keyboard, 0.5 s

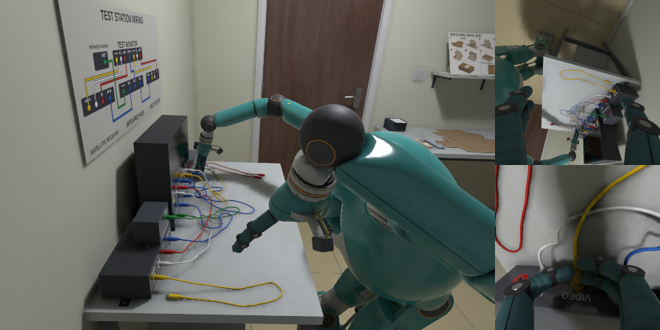R -197 580 1322, -20 97 14, -1 15 -99, 4, tips 0 -12 130, 12 7 131, -12 10 132. L 71 314 433, -12 90 41, -97 -1 -26, 126, tips 0 75 145, 12 -74 147, -12 -74 147. Base. Camera 613, 1 38 92, 100 -4 0

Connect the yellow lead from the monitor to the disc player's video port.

R> a7 r1 x4 thumb 0 4 -3 index 0 -3 -2 middle 0 -2 -1
